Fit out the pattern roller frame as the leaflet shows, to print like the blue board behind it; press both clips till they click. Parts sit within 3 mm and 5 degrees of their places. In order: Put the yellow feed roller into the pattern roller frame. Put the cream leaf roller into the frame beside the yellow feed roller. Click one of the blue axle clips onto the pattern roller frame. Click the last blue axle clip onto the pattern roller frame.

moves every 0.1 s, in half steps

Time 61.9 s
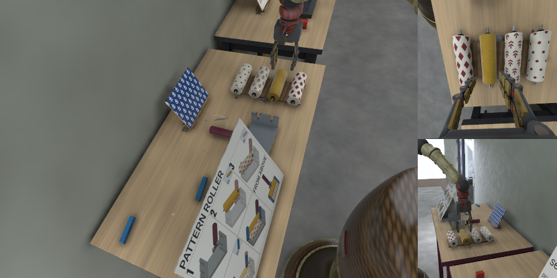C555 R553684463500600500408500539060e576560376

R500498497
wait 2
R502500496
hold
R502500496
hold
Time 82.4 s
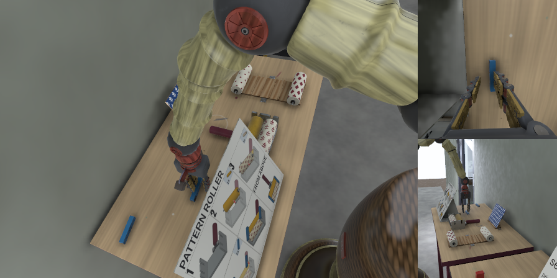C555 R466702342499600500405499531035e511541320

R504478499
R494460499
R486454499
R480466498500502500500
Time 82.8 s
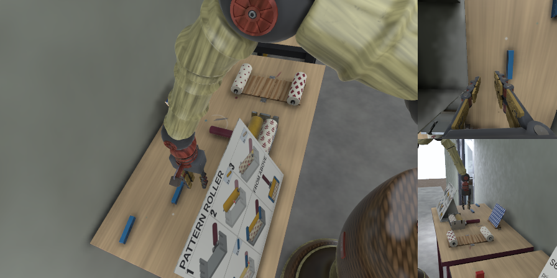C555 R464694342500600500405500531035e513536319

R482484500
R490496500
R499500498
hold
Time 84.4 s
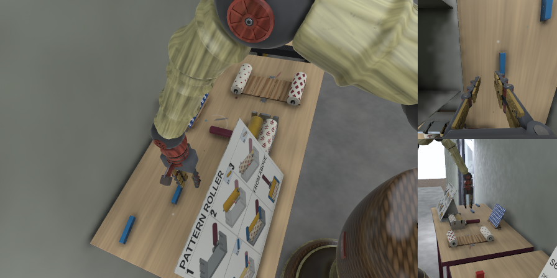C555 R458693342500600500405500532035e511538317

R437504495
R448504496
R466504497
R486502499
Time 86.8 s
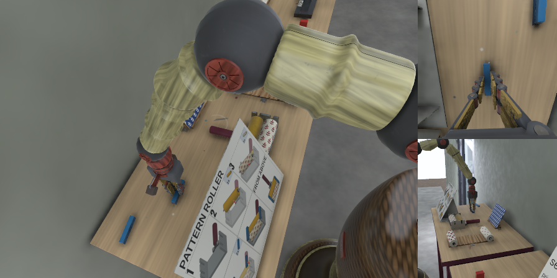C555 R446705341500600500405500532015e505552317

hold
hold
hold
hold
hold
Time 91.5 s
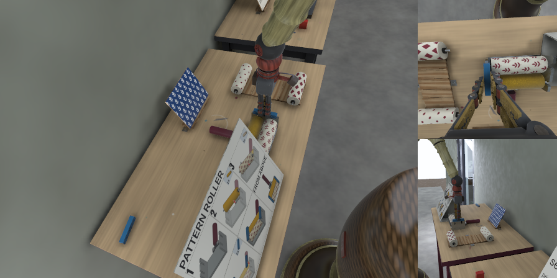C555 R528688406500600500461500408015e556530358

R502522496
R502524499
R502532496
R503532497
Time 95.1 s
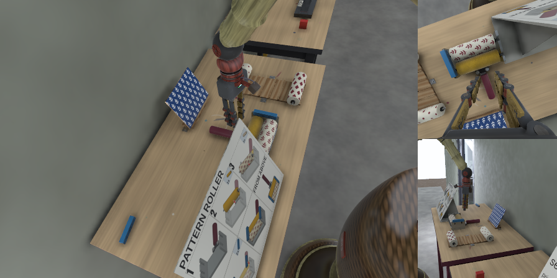C555 R499676389504599490435494424036e541527346

R411510438493524498500
R411512436492524499500
R414514436490528498500
R418514438490532498500
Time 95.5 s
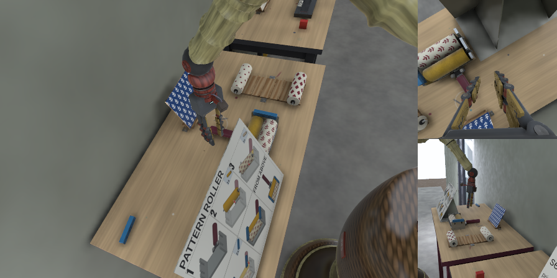C555 R482678377504599484423493436036e530533340

R418516435487534497500
R417516433487534497500
R416518432490532498500
R415518430490530498500
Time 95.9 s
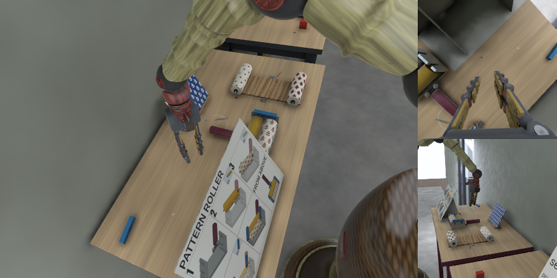C555 R461682361503597475408492461036e520541335

R416520429490530498500
R417520431490530498500
R419520432490530498500
R416518432492530499500
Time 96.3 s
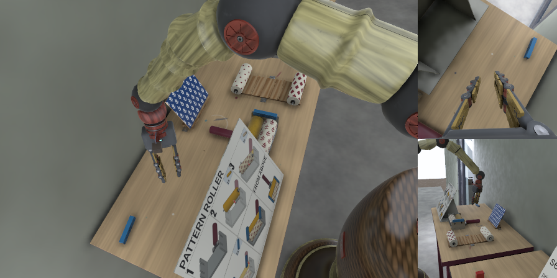C555 R442686346500595468402494483036e511551329

R416518432490530498500
R416518432490530498500
R419520432489530499500
R419520432490530500500
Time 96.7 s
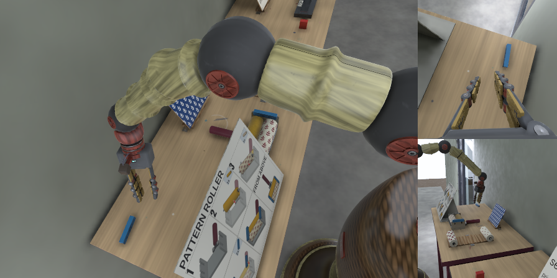C555 R423690330495592462400497506036e503562322

R424518438490532498500
R432520442490530498500
R448536449494520499500
R466550458
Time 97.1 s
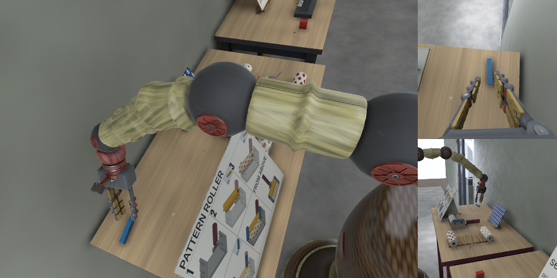C555 R408695317490590458403501525036e498575315

R483548470
R493538482
R501520492
hold
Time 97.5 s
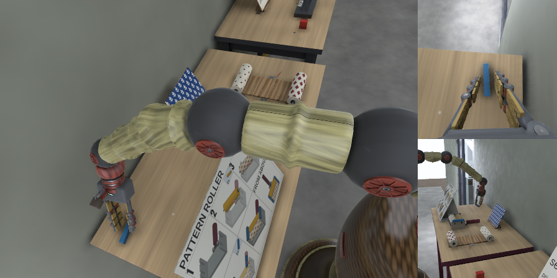C555 R406703312489590458403501526036e496582313

hold
hold
hold
hold
R504502502
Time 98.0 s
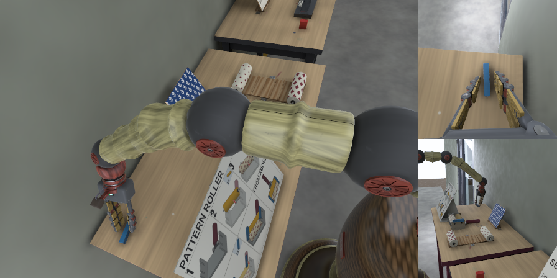C555 R406703313489590458403500526036e496582313

hold
hold
hold
R505506496498500501471
R503512495
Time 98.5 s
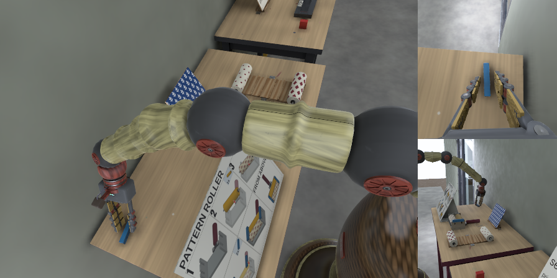C555 R406704312488590457403500526036e496582313

R505512496500500500500
hold
hold
hold
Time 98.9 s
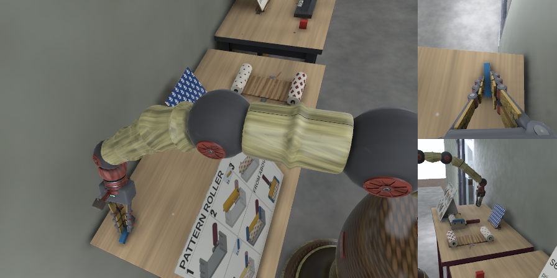C555 R406705312488590458403500526016e496583313

hold
hold
R506482508
R512458521
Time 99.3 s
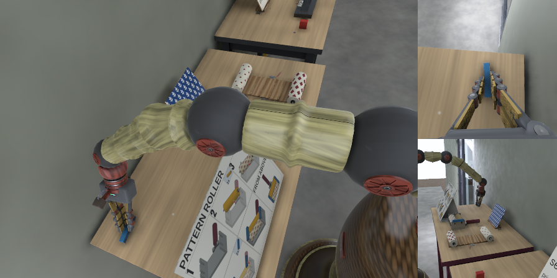C555 R406703313488590458403500526015e496582313

R523434538
R538430546500498500500
R545442546500488500500
R551462541500476500500
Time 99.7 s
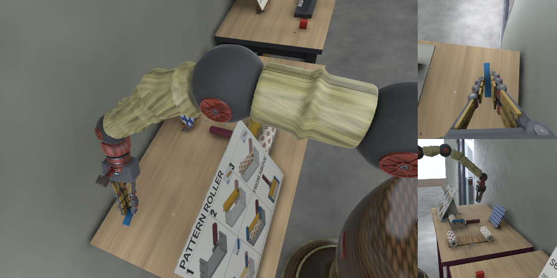C555 R414689323490590457402499520015e500568318

R560480542500468500500
R569486544499464498500
R579486549499464498500
R584484553500464500500
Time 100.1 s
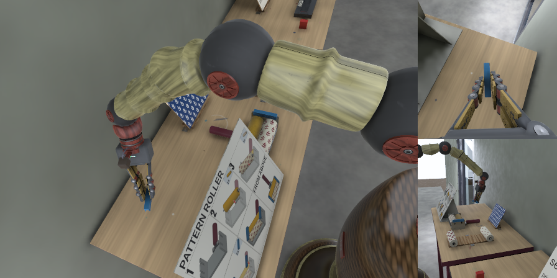C555 R429685333501590456400498495015e505563324

R588486554500462500500
R588486554500462500500
R587486553500462500500
R585486554500462500500
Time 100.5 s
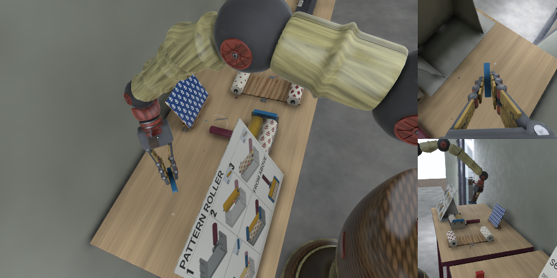C555 R448682345512590457406497467015e510557331

R585486554500462500500
R584488553500462500500
R579488546500462500500
R574488543500462500500
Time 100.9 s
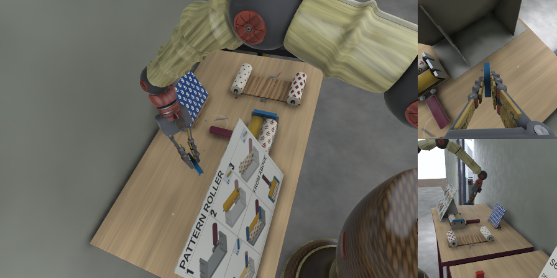C555 R465679356522590461418495443015e516551336

R568488540500462500500
R566492537502464499500
R574490540502468499500
R588486547500470500500
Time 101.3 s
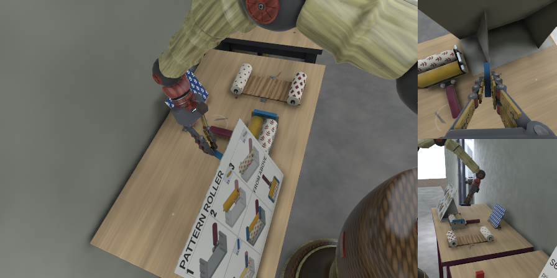C555 R480677366531590468435495424015e521546338

R595484547500470500500
R594486542500468500500
R583492533500466500500
R570500520502468499500
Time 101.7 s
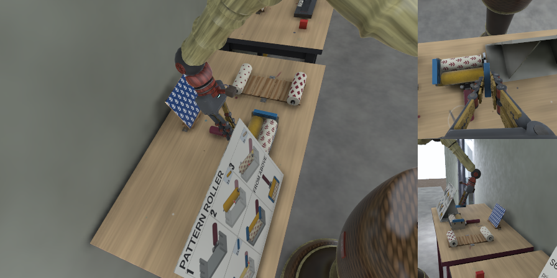C555 R499674374536590476455494411015e529538342

R556520499502478499500
R542538481
R528542474
R514534476500498500500
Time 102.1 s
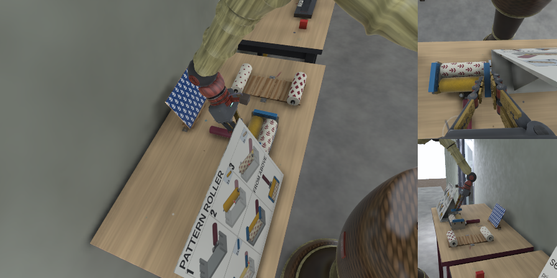C555 R507681371538590479461495408015e530537342

R505518483
hold
hold
hold
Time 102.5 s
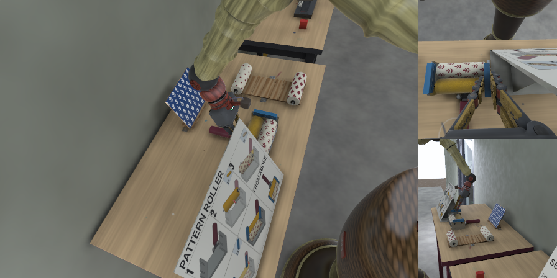C555 R507682370538590479462494408015e529538341

hold
hold
R500500497
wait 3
R507512489
R510524484
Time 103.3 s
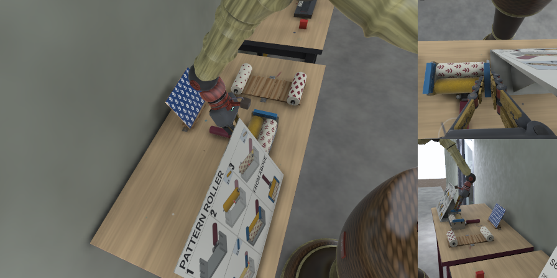C555 R508683369538590479462494408015e529538341

R513526484
R511522491
R509522495
R507522496
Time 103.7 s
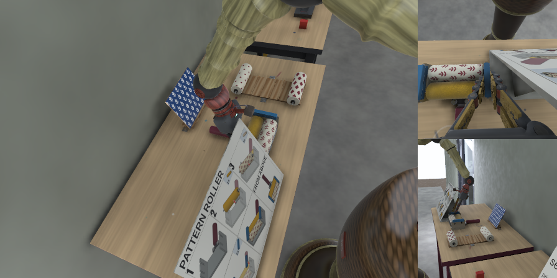C555 R510688367538590479462494408015e529541342

R505522496
R506528495
R509528495
hold
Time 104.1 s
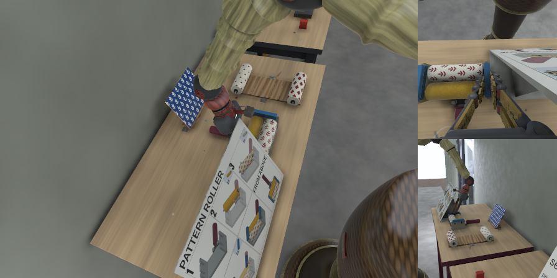C555 R510689367539590479461495408015e528542342

hold
R505518496
R502508496
R502500496
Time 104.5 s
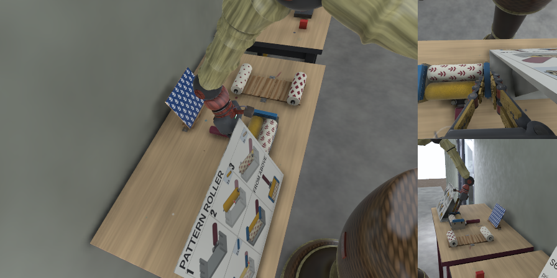C555 R510689367539590479461495408015e528542342

R502494496
hold
hold
R502494496500500500511
hold
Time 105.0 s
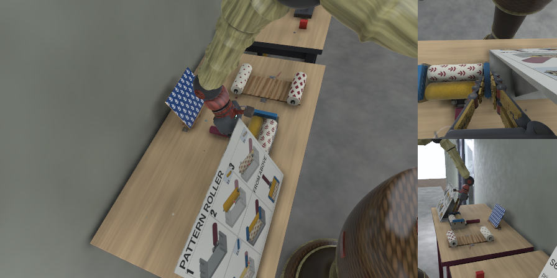C555 R510689367539590479461495408015e528541342

hold
R502494496498500501500
hold
hold
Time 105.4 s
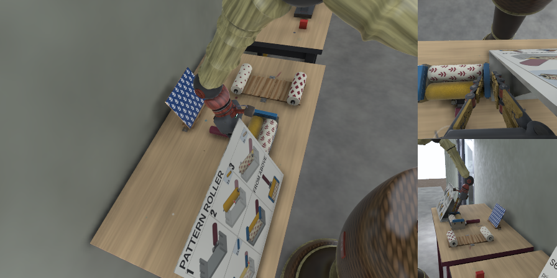C555 R510688367538590479462494408026e529540342

R500502500
hold
hold
hold
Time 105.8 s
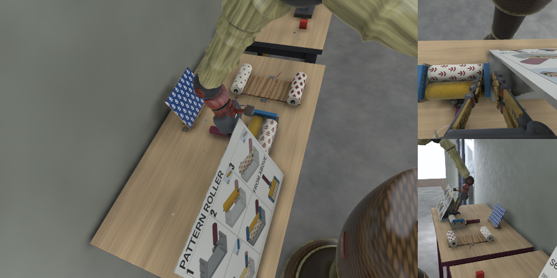C555 R509688367538590478462494408026e529541342

R494478502
R485456510500500500524
R482442525
R486438540500500500540
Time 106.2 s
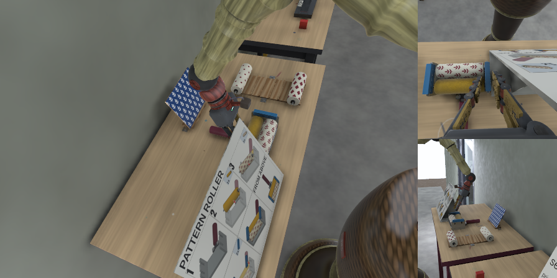C555 R507680370538590478462494408026e530537341

R491428556500500500540
R499424565500500500540
R505420560500500500539
R511420545
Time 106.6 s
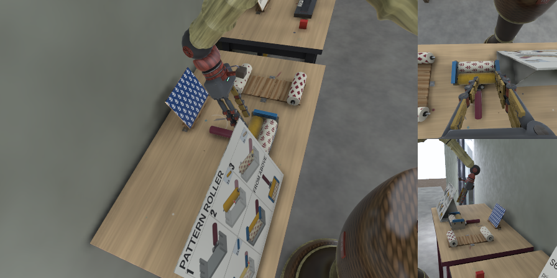C555 R506663383538590478461494408047e535531343

R511436530
R508458516
R505480506
R501494502502500499500
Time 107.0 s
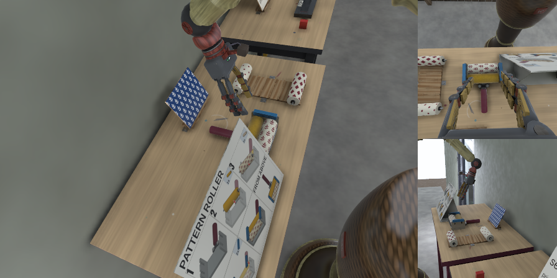C555 R507653388538590478461494408070e539527343

hold
hold
hold
hold
R503500495
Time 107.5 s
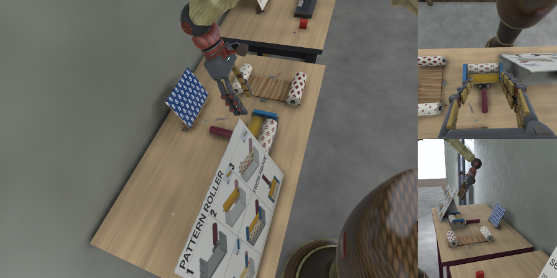C555 R507653388538590479461495408070e539527343

hold
hold
hold
hold
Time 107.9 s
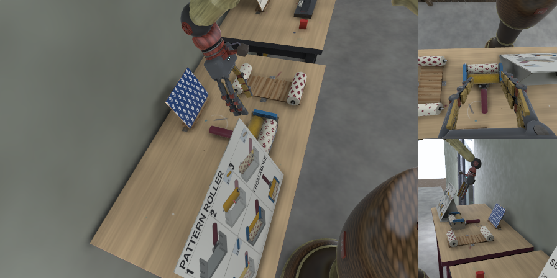C555 R508653388538590479461495408070e539527343

hold
hold
hold
hold
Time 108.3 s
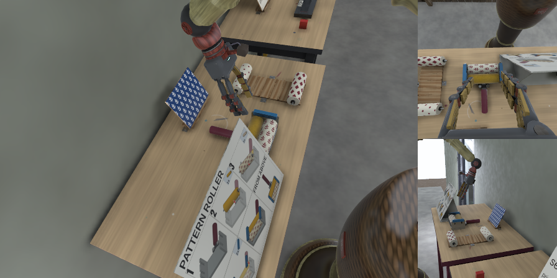C555 R507653388538590479461495408070e539527343

done
